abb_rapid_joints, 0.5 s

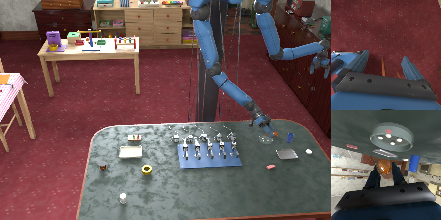R joints -37 15 49 -84 -20 70, 595 75 69, 87 23 -44, -40 84 -36, 33. L joints 72 19 88 1 -100 -140, 236 689 188, 5 12 -99, 93 36 9, 94. Torso joints 775. Base. Camera 1718 -1010 1257, -77 27 -58, 33 94 1
T_ROB_R: MoveAbsJ [-36.8,15.1,49.2,-84.4,-19.9,70.3], vmax, fine, tool0;
T_ROB_R: g_MoveTo 33.4;
T_ROB_L: MoveAbsJ [72.0,19.4,88.2,0.6,-100.3,-140.4], vmax, fine, tool0;
T_ROB_L: g_MoveTo 94.0;
Set_torso [774.9];
Set_base [0.0,0.0,0.0];

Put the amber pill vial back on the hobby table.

T_ROB_R: MoveAbsJ [-36.2,11.0,60.7,-64.7,-21.2,27.2], vmax, fine, tool0;
T_ROB_R: g_MoveTo 23.6;
Set_base [0.0,-0.2,0.0];
